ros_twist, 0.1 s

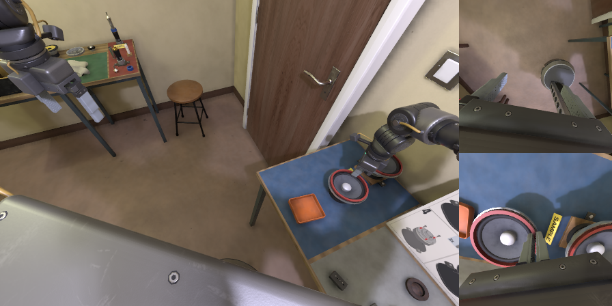R 613 -352 868, 0 0 -100, 91 -41 0, 5. L 349 459 1208, 0 0 -100, 0 -100 0, 110. Camera 121 20 1509, 56 16 -81, 27 -96 0

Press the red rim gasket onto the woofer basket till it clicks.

right_twist: {linear: {x: -0.001, y: -0.001, z: -0.006}, angular: {x: 0.00, y: 0.00, z: 0.00}}
right_gripper: {position: 0.016}
left_twist: {linear: {x: 0.000, y: 0.000, z: 0.000}, angular: {x: 0.00, y: 0.00, z: 0.00}}
left_gripper: {position: 0.110}
